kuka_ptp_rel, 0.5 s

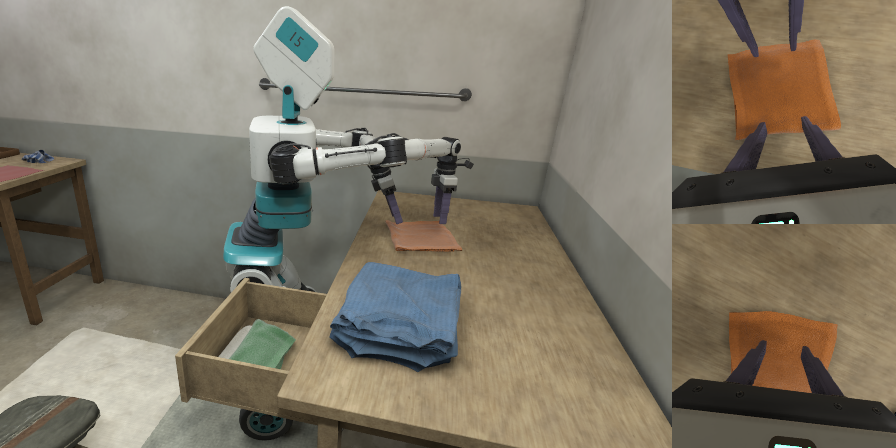R joints 99 4 -107 44 -72 85 -139, 606 -75 881, 0 -1 -100, -6 -100 1, 65. L joints 86 3 -85 100 -116 96 90, 445 -65 883, 38 -2 -93, -6 -100 0, 65. Torso joints 292. Base. Camera 29 -1455 1432, 13 92 -38, 99 -13 3

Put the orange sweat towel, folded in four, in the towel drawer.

R: PTP_REL {A1 -4.83, A2 -0.67, A3 -0.82, A4 -1.06, A5 -1.91, A6 -4.18, A7 -3.12}
L: PTP_REL {A1 -4.12, A2 -1.61, A3 -4.15, A4 -3.08, A5 -4.62, A6 -3.17, A7 3.23}
